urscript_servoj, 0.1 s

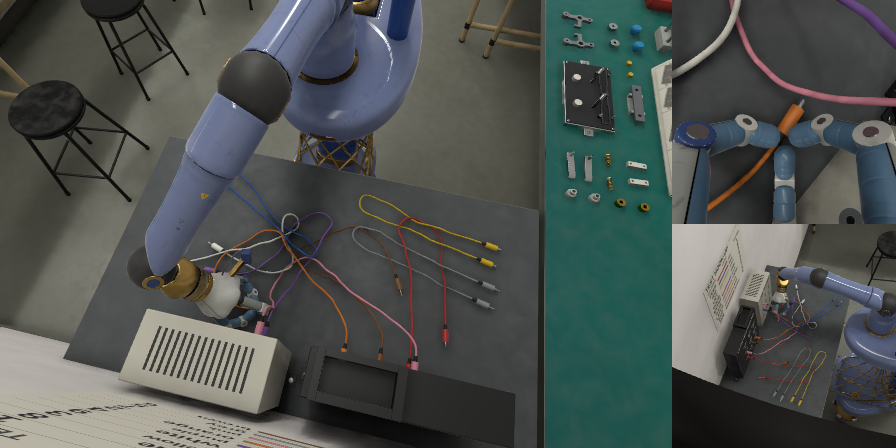R joints -1 72 -29 68 -114 -72 103, 614 -10 7, 0 56 -83, 89 38 25, 10, tips 0 -13 133, 12 7 133, -11 7 132. Torso joints 574. Base. Camera 727 165 809, -39 -7 -92, -22 98 2
servoj([-0.0108, 1.2556, -0.4997, 1.1942, -1.9975, -1.2618, 1.7959])
rq_move(237)
set_thumb([0.000, -0.013, 0.133])
set_index([0.012, 0.007, 0.133])
set_middle([-0.011, 0.007, 0.132])
set_torso([0.574])
set_base([0.000, 0.000, 0.0000])

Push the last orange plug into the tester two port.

servoj([-0.0099, 1.2610, -0.4981, 1.1911, -1.9969, -1.2617, 1.7965])
rq_move(253)
set_thumb([0.000, -0.008, 0.133])
set_index([0.007, 0.004, 0.133])
set_middle([-0.007, 0.004, 0.132])
set_base([0.000, 0.000, -0.0003])
